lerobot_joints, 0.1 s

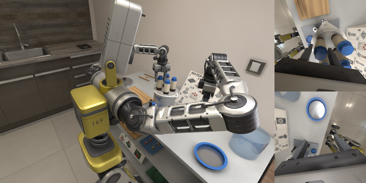R joints 137 53 -116 105 -61 96 107, 398 -255 353, 0 0 -100, -87 -50 0, 88. L joints 108 32 -97 88 -74 93 124, 478 137 282, -1 -1 -100, 93 -36 0, 50. Torso joints 414. Base. Camera -202 -550 767, 49 70 -53, 83 -56 3
{"right_j1.pos": 136.9, "right_j2.pos": 53.1, "right_j3.pos": -116.5, "right_j4.pos": 104.6, "right_j5.pos": -61.3, "right_j6.pos": 95.7, "right_j7.pos": 106.7, "right_grip.pos": 80, "left_j1.pos": 108.4, "left_j2.pos": 32.1, "left_j3.pos": -97.2, "left_j4.pos": 88.0, "left_j5.pos": -74.1, "left_j6.pos": 93.2, "left_j7.pos": 124.1, "left_grip.pos": 46, "t1.pos": 414.3, "forward.pos": 0.0, "left.pos": 0.0, "turn_left.pos": 0.0}

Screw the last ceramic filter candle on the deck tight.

{"right_j1.pos": 136.9, "right_j2.pos": 53.1, "right_j3.pos": -116.5, "right_j4.pos": 104.6, "right_j5.pos": -61.3, "right_j6.pos": 95.7, "right_j7.pos": 106.7, "right_grip.pos": 80, "left_j1.pos": 108.4, "left_j2.pos": 32.1, "left_j3.pos": -97.1, "left_j4.pos": 88.0, "left_j5.pos": -74.1, "left_j6.pos": 93.3, "left_j7.pos": 123.9, "left_grip.pos": 11, "t1.pos": 414.4, "forward.pos": -0.1, "left.pos": 0.0, "turn_left.pos": 0.0}
